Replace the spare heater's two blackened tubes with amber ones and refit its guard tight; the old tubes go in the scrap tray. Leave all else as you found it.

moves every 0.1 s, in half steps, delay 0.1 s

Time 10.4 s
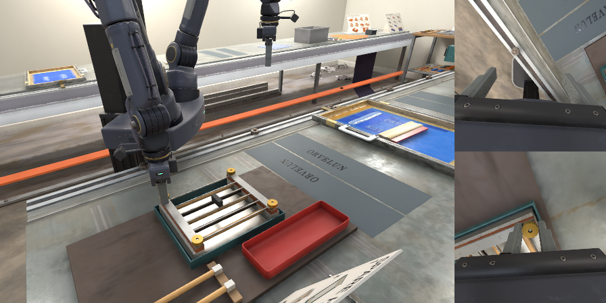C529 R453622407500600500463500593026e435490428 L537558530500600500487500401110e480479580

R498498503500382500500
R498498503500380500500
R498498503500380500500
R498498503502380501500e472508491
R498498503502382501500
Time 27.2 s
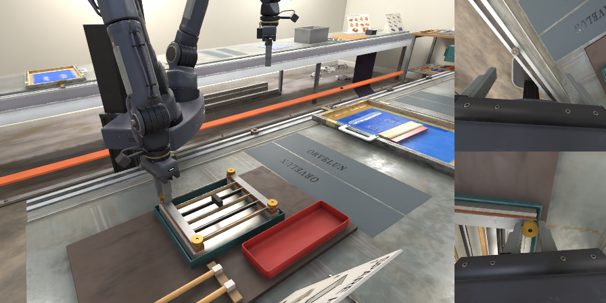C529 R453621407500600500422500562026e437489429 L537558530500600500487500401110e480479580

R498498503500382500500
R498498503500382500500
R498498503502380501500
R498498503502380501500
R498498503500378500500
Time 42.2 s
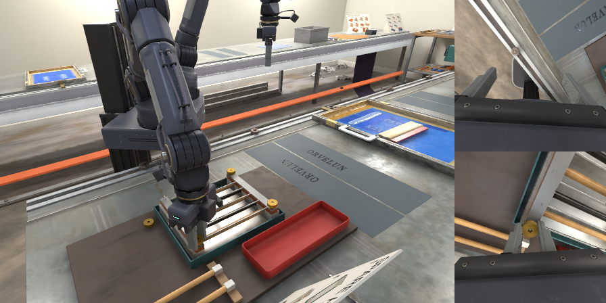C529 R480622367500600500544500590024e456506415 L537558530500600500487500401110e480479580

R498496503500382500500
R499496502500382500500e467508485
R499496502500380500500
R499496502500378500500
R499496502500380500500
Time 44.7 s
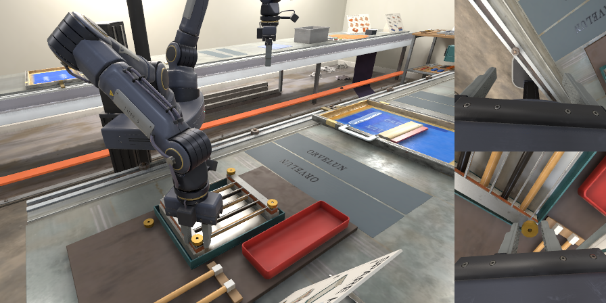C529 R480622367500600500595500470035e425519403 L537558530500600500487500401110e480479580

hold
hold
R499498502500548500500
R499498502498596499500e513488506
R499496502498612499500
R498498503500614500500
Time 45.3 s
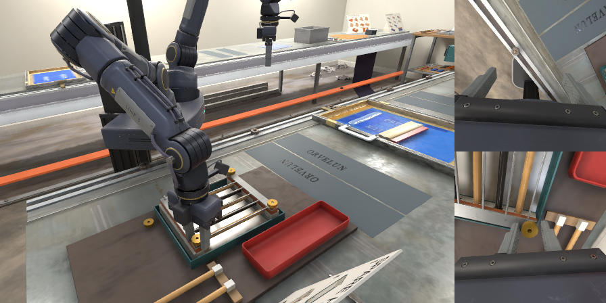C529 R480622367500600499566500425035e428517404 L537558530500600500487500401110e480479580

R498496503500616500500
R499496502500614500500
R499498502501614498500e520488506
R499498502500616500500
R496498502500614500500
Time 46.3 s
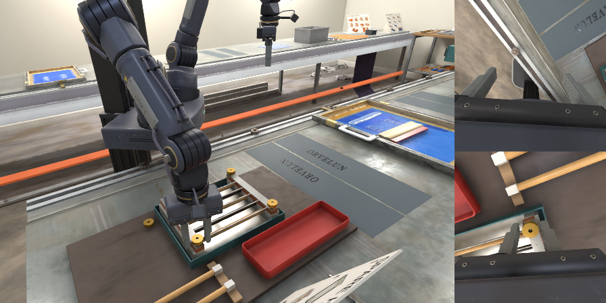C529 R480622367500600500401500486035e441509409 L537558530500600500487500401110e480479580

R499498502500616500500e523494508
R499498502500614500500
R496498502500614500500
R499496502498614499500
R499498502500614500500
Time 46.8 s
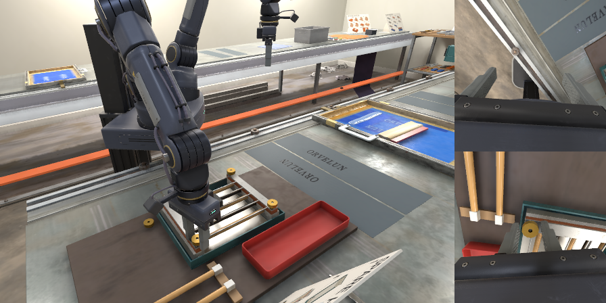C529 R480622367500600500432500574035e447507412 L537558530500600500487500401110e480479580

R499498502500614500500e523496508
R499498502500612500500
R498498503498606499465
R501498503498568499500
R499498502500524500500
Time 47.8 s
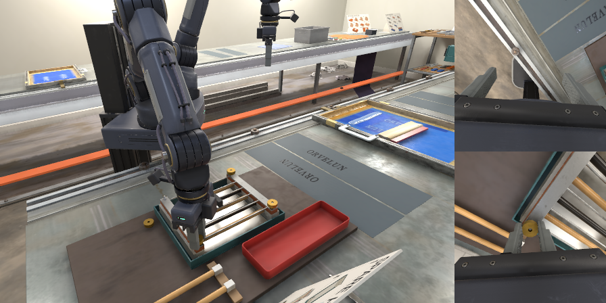C529 R480622367500600500530500596024e455506415 L537558530500600500487500401110e480479580

R498498503500406500500
R496498502500384500500e467506485
R496498502500378500500
R497498501500378500500
R497498501500382500500
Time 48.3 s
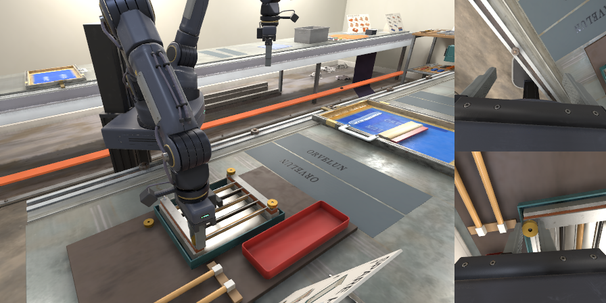C529 R480622367500600500442500582024e449506412 L537558530500600500487500401110e480479580

R497498501500380500500e470512488
R497498501500380500500
R497498501500382500500
R499498502499382502500
R499498502499380502500e473514487
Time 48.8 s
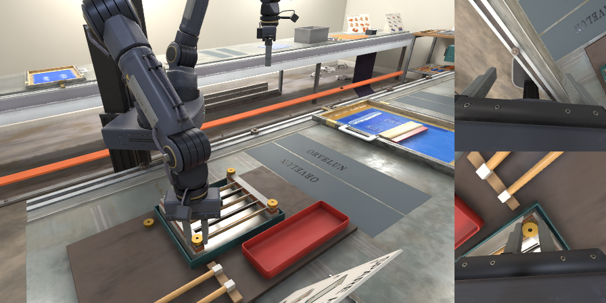C529 R480622367500600500401500484024e442509410 L537558530500600500487500401110e480479580

R500498500500380500500
R500498500500380500500
R500498500500382500500
R499498502500380500500
R499498502500382500500e473518490
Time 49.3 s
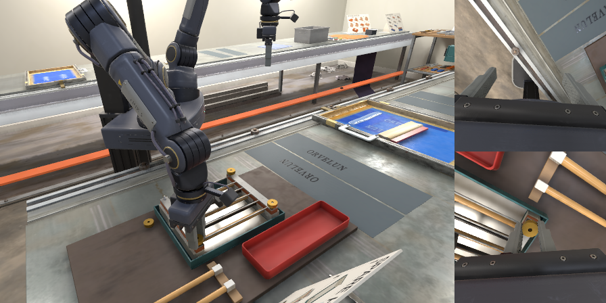C529 R480621367500600500472500404024e434512407 L537558530500600500487500401110e480479580

R501498503500382500500
R501498503500380500500
R501498503498382499500e478520490
R501498503500380500500
R501498503500380500500
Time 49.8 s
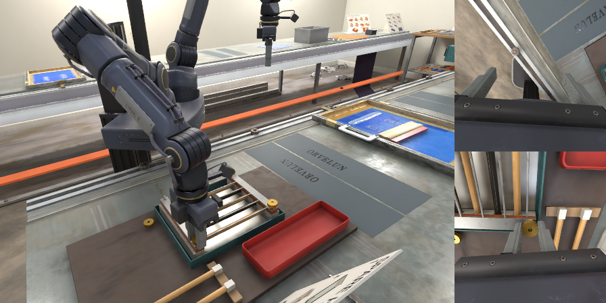C529 R480621367500600500573500432024e428517404 L537558530500600500487500401110e480479580

R499498504500388500511e479522491
R499498504500430500500
hold
R499498504500496500500
hold
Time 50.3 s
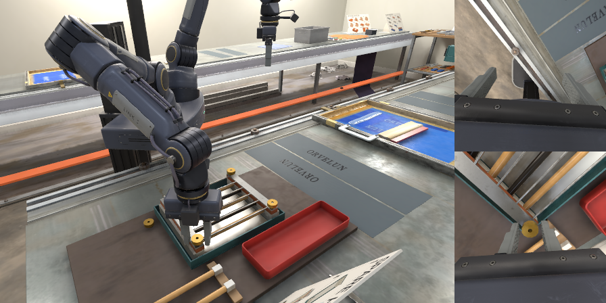C529 R480621367499600500600500490035e424521403 L537558530500600500487500401110e480479580

hold
R497498501501548498500
R497498501499596497500
R499498502498614499500
R498498503500616500500e522484507
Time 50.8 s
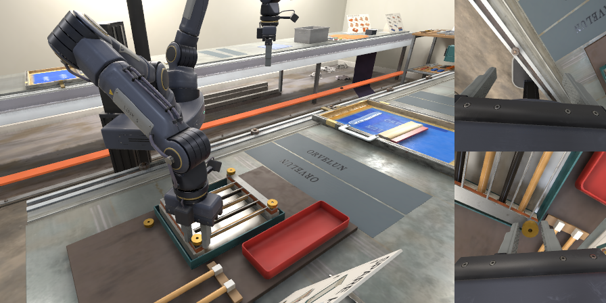C529 R480622367500600500585499448035e426519404 L537558530500600500487500401110e480479580

R498498503500612500500
R497496501500614500500
R499496502500614500500e522486507
R499498502500616500500
R499498502500614500500
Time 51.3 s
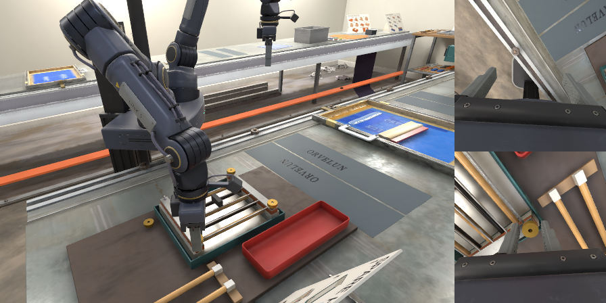C529 R480622367500600500485500401035e433513406 L537558530500600500487500401110e480479580

R499498502500614500500
R498498503500616500500e522488507
R499496502498616499500
R499498502501614498500
R499498502501614498500
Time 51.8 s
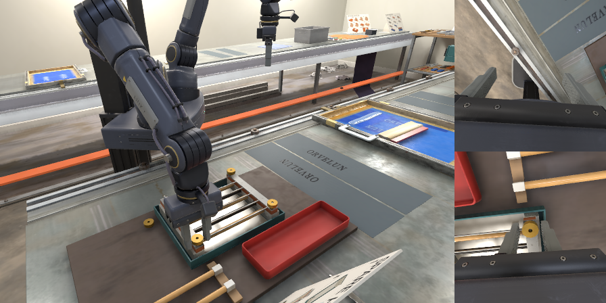C529 R480621367500600500410500456035e438510408 L537558530500600500487500401110e480479580

R499498502500614500500
R498496503500614500500e522492510
R498496503500614500500
R497498501500614500500
R499498502498614499500
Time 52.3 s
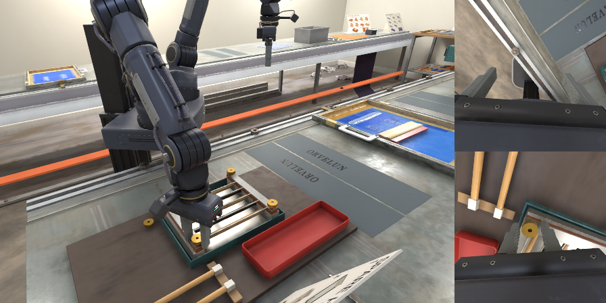C529 R480621367500600500425500566035e447507412 L537558530500600500487500401110e480479580

R499498502498616499500e523494508
R498498503500614500500
R499498502500608500465
R501498503500568500500
R499498502500524500500
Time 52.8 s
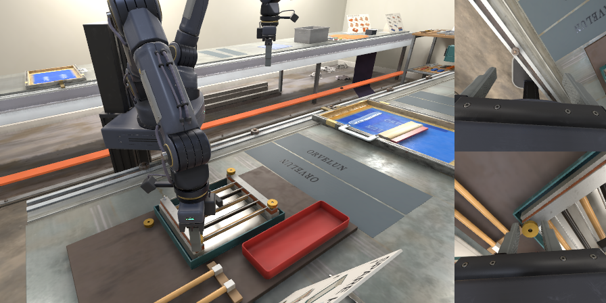C529 R480621367500600500508500600027e453506414 L537558530500600500487500401110e480479580

hold
R496498502500492500500
R496498502500450500500
R496498502500404500500e473506490
R496498502500384500500
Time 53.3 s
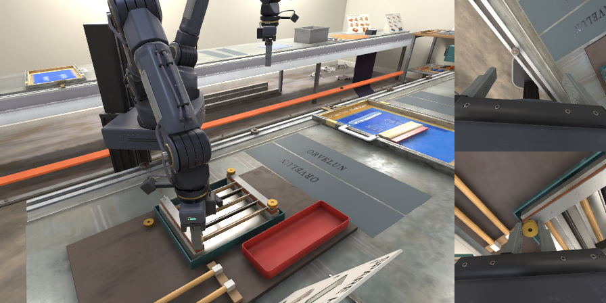C529 R480621367500600500474500597024e451506413 L537558530500600500487500401110e480479580

R497498501500380500500
R497498501500382500500
R497498501500380500500e468510486
R497498501500380500500
R497498501500380500500
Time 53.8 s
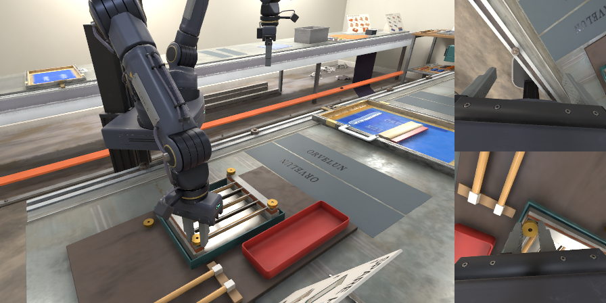C529 R480621367500600500404500529024e444508411 L537558530500600500487500401110e480479580

R497498501500382500500
R500498500500378500500e472514489
R500498500500382500500
R500498500500380500500
R500498500498382499500
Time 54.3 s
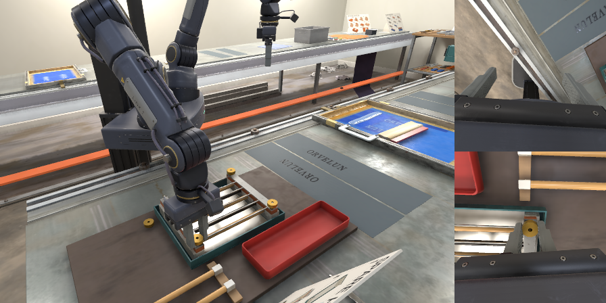C529 R480621367500600500440500420024e436511408 L537558530500600500487500401110e480479580

R500498500498380499500e472518489
R499498502500382500500
R501498503500380500500
R501498503500380500500
R501498503500380500500e474522488
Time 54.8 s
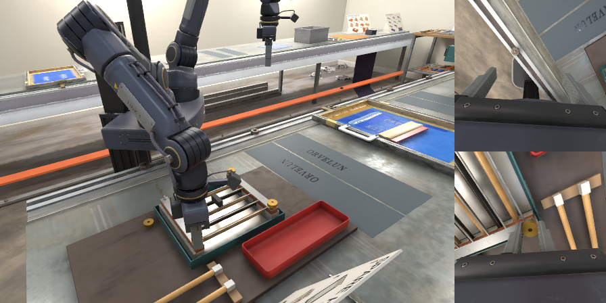C529 R479621367500600500535500406024e431515406 L537558530500600500487500401110e480479580

R501498503500378500500
R501498503500382500500
R499498504500382500500
R498498503500390500500e478522493
R498494503500430500500
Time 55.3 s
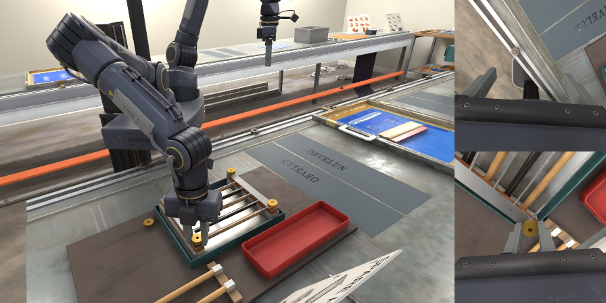C529 R480621367499600500600501490024e425520403 L537558530500600500487500401110e480479580

R499492504
R499492504
R498496503501500498500
R498496503
hold
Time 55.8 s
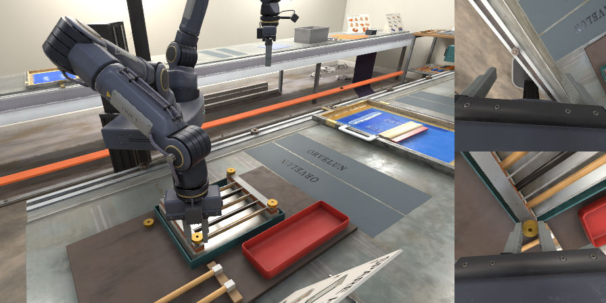C529 R480620367500600500599500512024e422521403 L537558530500600500487500401110e480479580

R498492503
R498474503500502500500
R493452503500510500500
R478444497500544500500
R459448493500578500500
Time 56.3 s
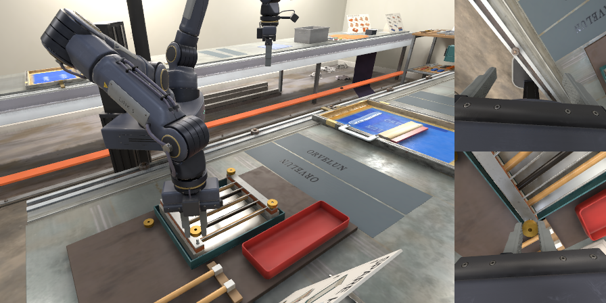C529 R479614367500600500600500504024e422518405 L537558530500600500487500401110e480479580

R449470491500596500500e486464525
R446492491500604500500e489478517
R451524492500596500500
R458550492500582500500
R474570495500550500500
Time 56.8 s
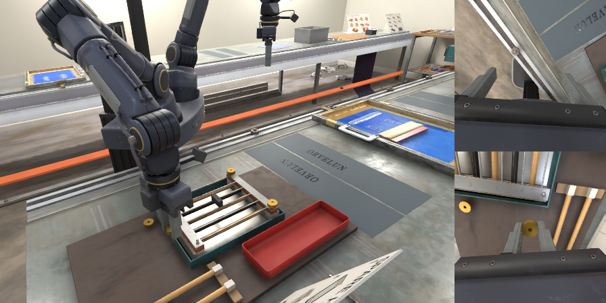C529 R466612364500600500567500426024e419510410 L537558530500600500487500401110e480479580

R490580501
R498572503
R499560502
R499540502
R499528502498502499514
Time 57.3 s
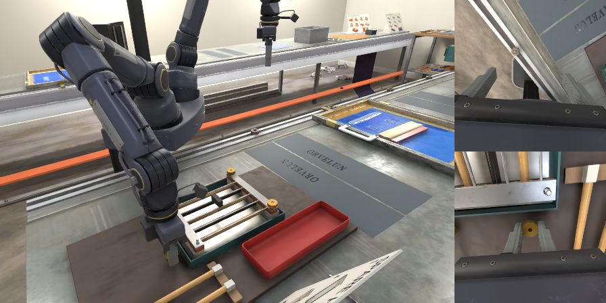C529 R464631364500600500556500417024e421519404 L537558530500600500487500401110e480479580

R499512502e494514494
R499502502500500500500
hold
hold
hold
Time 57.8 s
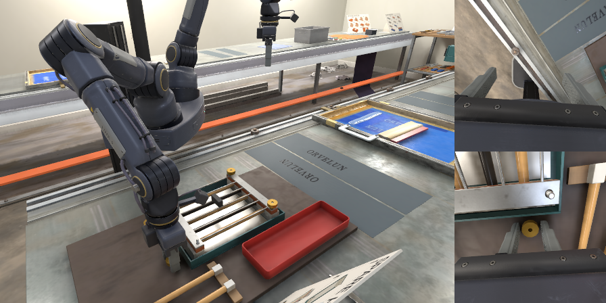C529 R464634364500600500555500417038e421523403 L537558530500600500487500401110e480479580

hold
hold
R498472503
R499446502
R499422502
R501410503500504500500
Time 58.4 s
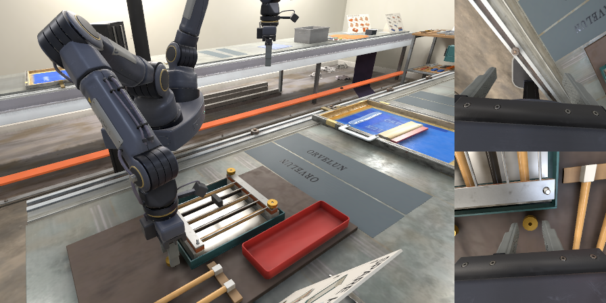C529 R464627364500600500555500417038e420519404 L537558530500600500487500401110e480479580

R512410510500526500500
R527422520500554500500
R545450527500582500500e532464521
R551478531501598498500e538480511
R555494533501604498500e543488507
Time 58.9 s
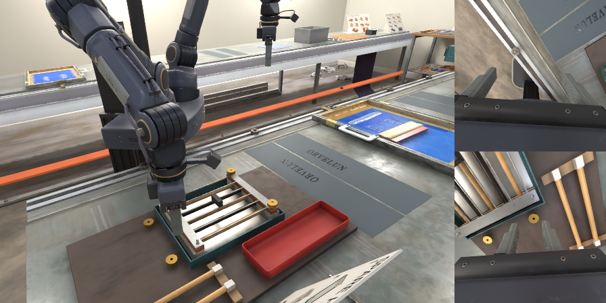C529 R471609368500600499512499401038e424505413 L537558530500600500487500401110e480479580

R555496533500606500500e546490506
R556496534500606500500
R556498534501606498503
R556498534501608498500
R556498534500608500500
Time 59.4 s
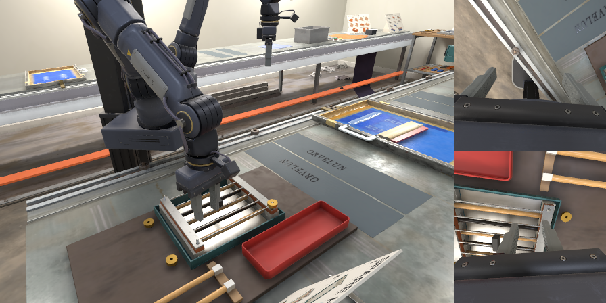C529 R488608377500600500418500443038e439501415 L537558530500600500487500401110e480479580

R556498534500608500500
R556498534501608498500e543500507
R556498534501608498500e541502507
R555498533500606500500e546500511
R555498533500604500500e548500514
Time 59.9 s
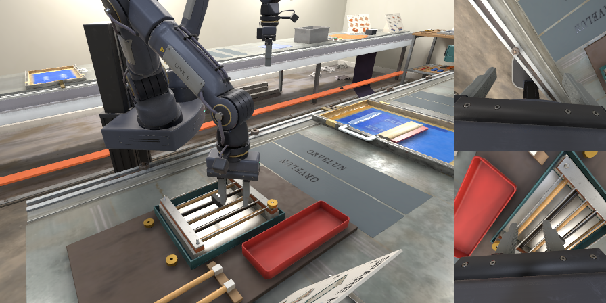C529 R504609386500600500407500538041e452501418 L537558530500600500487500401110e480479580

R556496534498606499500e548500517
R556498534498606499500
R555498533500606500500
R555502533501606498500
R553508532501602498500
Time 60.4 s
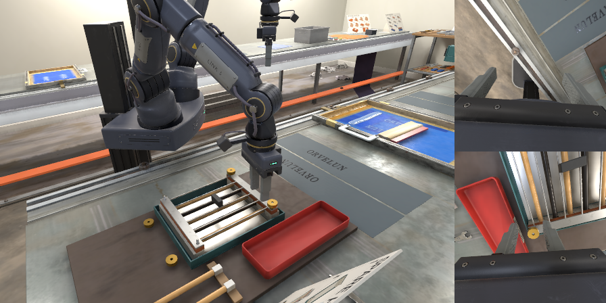C529 R518609393500600500471500596041e463501422 L537558530500600500487500401110e480479580

R540516523498576499500
R522522514498544499500e527516503
R507514507500520500500
R499504504500506500500
hold
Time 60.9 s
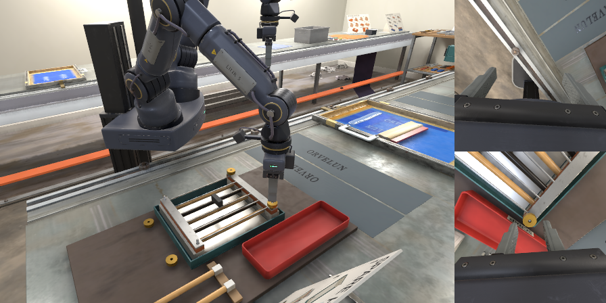C529 R526613398500600500520500598041e472504425 L537558530500600500487500401110e480479580

hold
R498512499
R498524499500498500500
R497532501
R497530501
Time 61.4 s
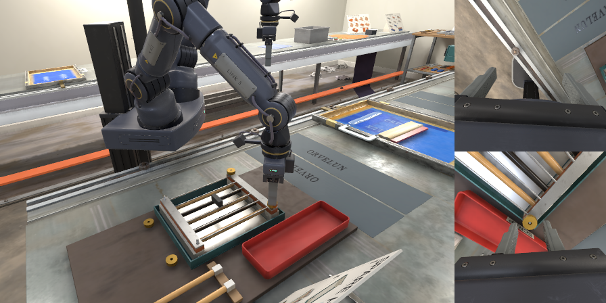C529 R526616397500600500519500598041e473505425 L537558530500600500487500401110e480479580

R497526501e519512500
R499518502e518508505
R501508503
hold
hold
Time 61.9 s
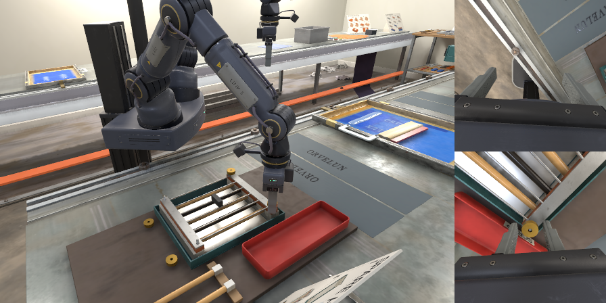C529 R526622397500600500519500598041e477508425 L537558530500600500487500401110e480479580

R498498503500500500460
hold
hold
hold
hold
hold
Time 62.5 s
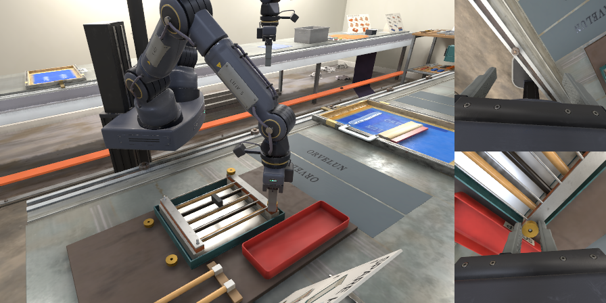C529 R526622397500600500519500598026e477508425 L537558530500600500487500401110e480479580

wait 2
R499498502500450500500
R499498502500400500500
R499498502500382500500
R499498502500382500500e476512475
R499498502500380500500
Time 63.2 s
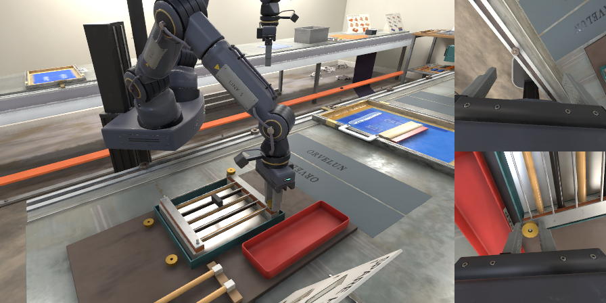C529 R526622397500600500452500588026e474509422 L537558530500600500487500401110e480479580

R499498502500380500500
R499498502500382500500
R499498502500380500500e478516476
R499498502500382500500
R499498502500382500500
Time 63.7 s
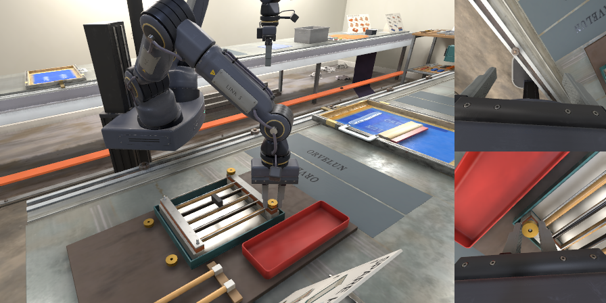C529 R526622397500600500400500495026e468513415 L537558530500600500487500401110e480479580

R499498502500380500500
R499498502500380500500e481520478
R499498502500380500500
R499498502500382500500
R499498502500382500500e483522482
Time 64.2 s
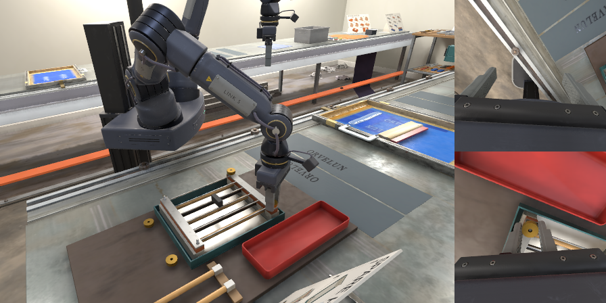C529 R526622397500600500471500404026e462518409 L537558530500600500487500401110e480479580

R499498502500378500500
R499498502498382499500
R499498502498380499500e487522484
R499498502498378499500
R499498502498380499500
